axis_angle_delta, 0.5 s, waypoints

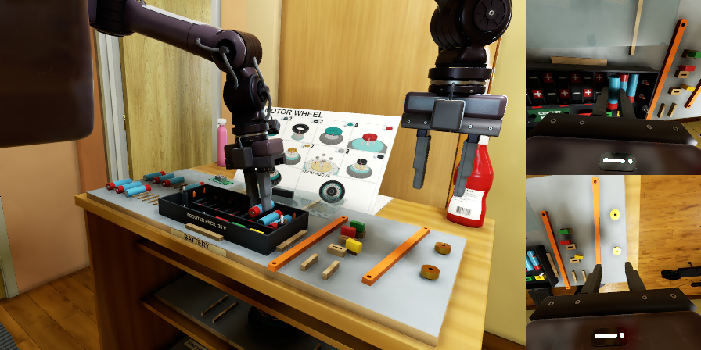R 474 -351 157, 0 0 -100, 0 -100 0, 40. L 460 -57 59, 0 -21 -98, 0 -98 21, 17. Base. Camera -25 -410 280, 78 57 -26, 59 -80 3

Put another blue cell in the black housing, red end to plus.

right position: 0.0 -0.1 0.0
left position: 0.1 0.1 -1.2; rotation: -0.59 0.13 0.80 0.6; gripper: 3.2
base: 0.0 0.0 0.0
